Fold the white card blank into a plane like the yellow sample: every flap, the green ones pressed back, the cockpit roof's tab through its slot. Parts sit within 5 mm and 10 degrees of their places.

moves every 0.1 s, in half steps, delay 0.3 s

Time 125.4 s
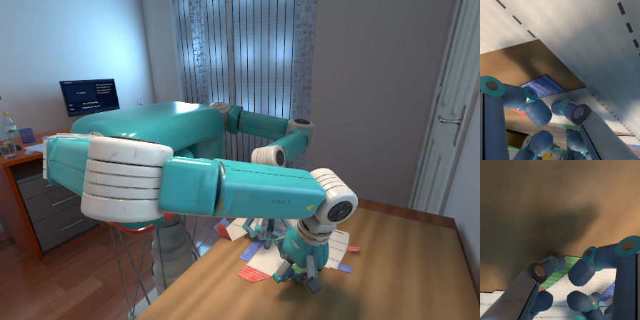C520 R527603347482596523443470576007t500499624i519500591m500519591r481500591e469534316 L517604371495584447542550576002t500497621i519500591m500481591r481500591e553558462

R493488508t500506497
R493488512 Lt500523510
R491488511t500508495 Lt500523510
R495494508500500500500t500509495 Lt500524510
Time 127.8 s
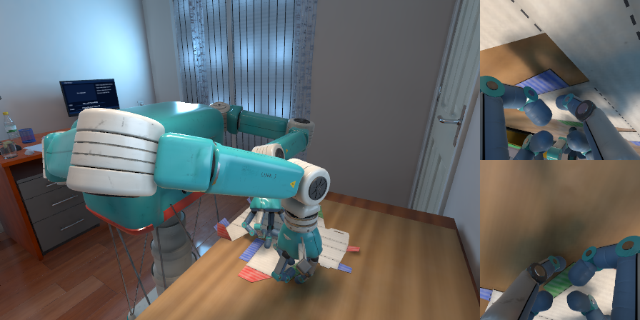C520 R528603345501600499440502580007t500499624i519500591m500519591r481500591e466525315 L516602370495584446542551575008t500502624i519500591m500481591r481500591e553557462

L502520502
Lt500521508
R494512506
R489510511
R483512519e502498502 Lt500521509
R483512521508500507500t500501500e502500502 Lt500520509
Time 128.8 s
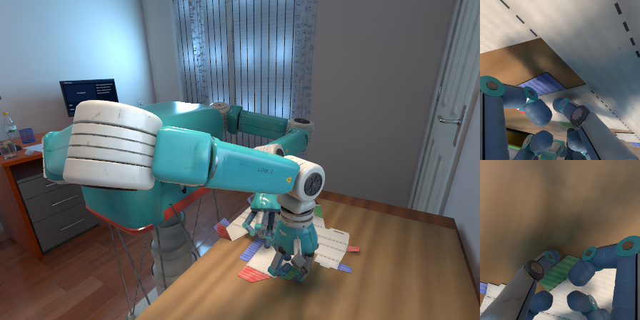C520 R526602347498600503441496581015t500491628i519500591m500519591r481500591e466525315 L517603371495584447542550576004t500498623i519500591m500481591r481500591e553558463

R496512502519500513500t500506496 Lt500525508
Rt500506496
hold
Rt500506497
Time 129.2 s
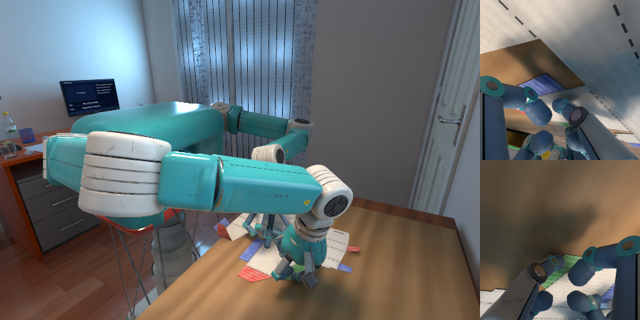C520 R526603347485597520443475578008t500499624i519500591m500519591r481500591e468532315 L517603371495584447542550576004t500498623i519500591m500481591r481500591e553558463

R494506506506498506500
R496504504517498513500
R496500502525498518500
R496496502525498520500 Lt500524509
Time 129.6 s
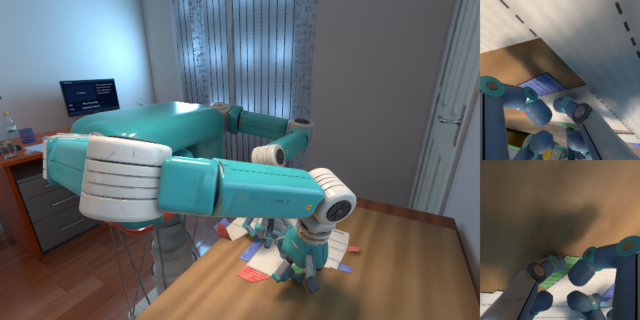C520 R527603347484596522443473578007t500499624i519500591m500519591r481500591e468533315 L517603371495584447542550576005t500499623i519500591m500481591r481500591e553558463

R494492504519500515500t500507496
R493488508511500509500
R491488511t500509495
R489490513 Lt500524508
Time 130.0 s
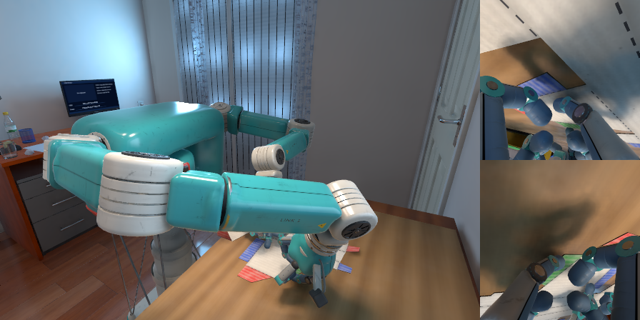C520 R527602347473590535447456572009t500497625i519500591m500519591r481500591e470538317 L517603371495584447542550576005t500499623i519500591m500481591r481500591e553557463

R493496510500498500500t500511494 Lt500525508
R502506498492498495500t500512493e498490502 Lt500524508
R507514488485498489500
R507516488477498482500t500508494
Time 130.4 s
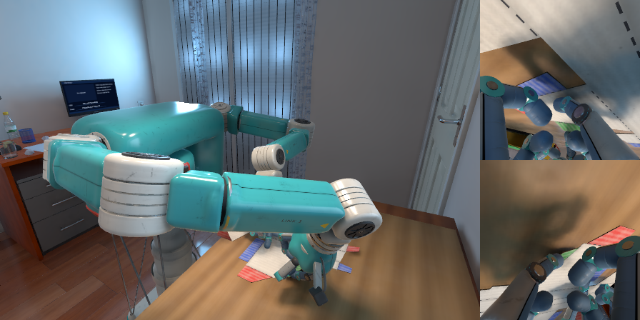C520 R526600347473589536447455572009t500497625i519500591m500519591r481500591e470537317 L517603371494584447542550576006t500500623i519500591m500481591r481500591e553557463

R507514492477500482500t500498501
R504506498t500494504 Lt500522509
R500502498496500498500t500493504
R500500498
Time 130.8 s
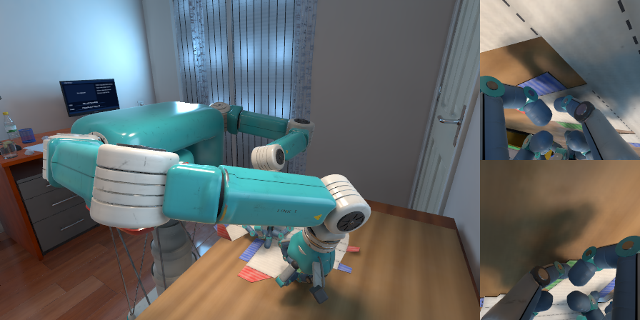C520 R528603345483596522443472577000t500507619i519500591m500519591r481500591e469534316 L517603371495584447542550576006t500501622i519500591m500481591r481500591e553557462

Rt500496502 Lt500521508
R500498502496500498500t500496503
R498494504485500489500t500496503
R496492506475500482500t500495503e488456499
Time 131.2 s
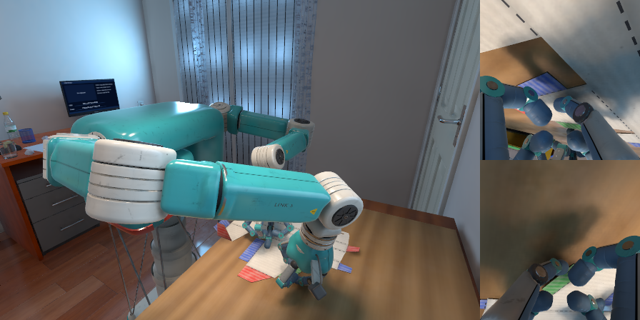C520 R528604345484597520442474578003t500503621i519500591m500519591r481500591e469533316 L517603371495584447542550576006t500500623i519500591m500481591r481500591e553557462

R496490506473500478500t500495503
R498492506477500482500t500496502 L500514502
R498502504489500491500t500501500 L500506502
R500510500t500502499 L500504502t500520508
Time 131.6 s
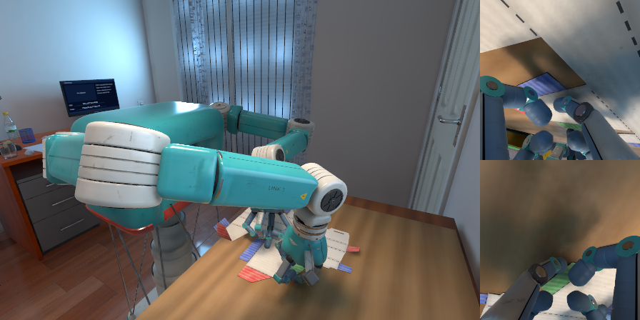C520 R528602345495600505440493580007t500499624i519500591m500519591r481500591e466526315 L517603371495584447542550576006t500500622i519500591m500481591r481500591e553557462

R500512500t500502499 L502514502
R498514502 L502520504
R496512504500500502500 L502522504t500518507
R496512504 L502520502t500518508
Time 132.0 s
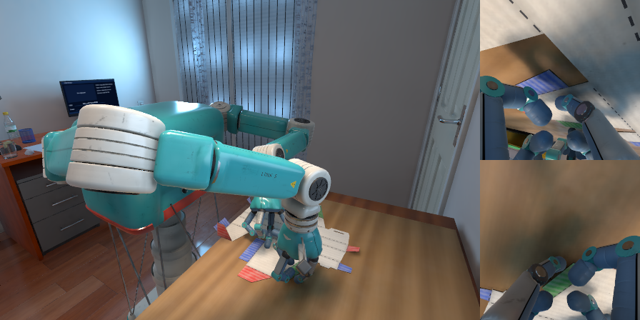C520 R528603345500600500441500580006t500501623i519500591m500519591r481500591e466524316 L516602370495584447542550576008t500502623i519500591m500481591r481500591e553557462

Rt500499500 Lt500518508
hold
Lt500520508
R491508507t500499501
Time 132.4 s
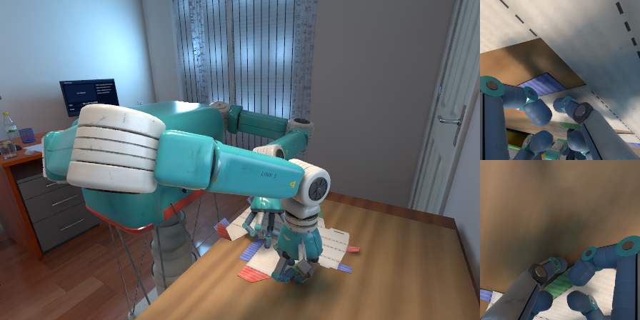C520 R528603345500600499441501581006t500501623i519500591m500519591r481500591e466524316 L517603371495584447542550576004t500498622i519500591m500481591r481500591e553557463

R487508511
R483508519 Lt500521509
R481510521506500506500
R487512511519500515500t500504498
R494512502529500522500 Lt500523508
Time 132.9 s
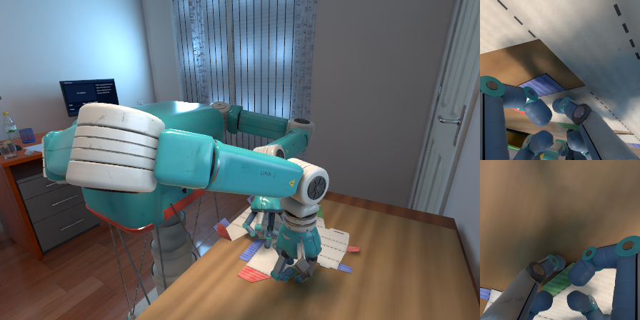C520 R527603346501600499441502581009t500497625i519500591m500519591r481500591e466524316 L517603371495584447542550576004t500498622i519500591m500481591r481500591e553557463

R498510496532498524500t500505498
R498508498529498522500t500505498
R496508502517500513500t500505498 Lt500522508
Lt500523508
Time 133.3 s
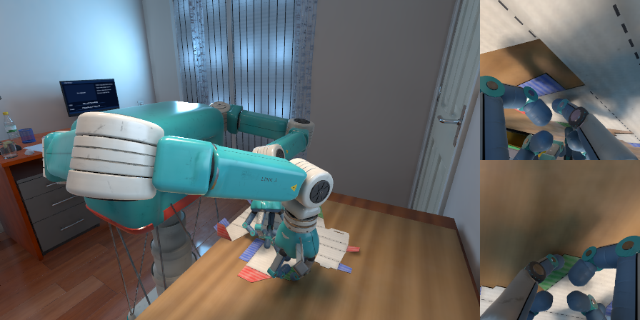C520 R526602347491599511442486580009t500497624i519500591m500519591r481500591e467529315 L517603371495584447542550576004t500498623i519500591m500481591r481500591e553557463

Rt500504498
Rt500505497 L500516500t500523509
R494506506508498507500 Lt500523509
R496504502517498513500e508516507 Lt500522509
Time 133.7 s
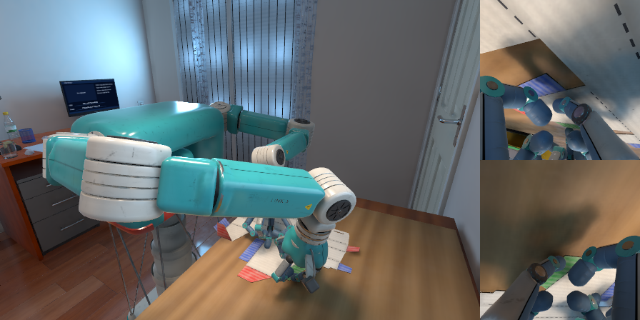C520 R526603347485597521443474578007t500499624i519500591m500519591r481500591e467532315 L517603371495584447542550576005t500499622i519500591m500481591r481500591e553557463

R496500500525498518500
R496496502523500518500
R494490504519500515500t500506496
R493488508t500507496
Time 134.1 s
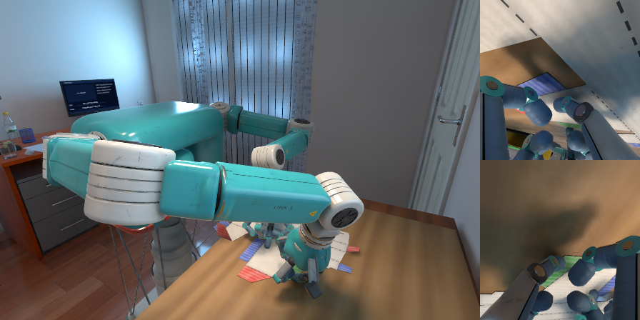C520 R526603347478593530445463575008t500498624i519500591m500519591r481500591e469535316 L517603371495584447542550576005t500499622i519500591m500481591r481500591e553558463

R491490511t500508495
R491490513t500509495
R493496510500498500500t500510494
R502506496494498496500t500511494
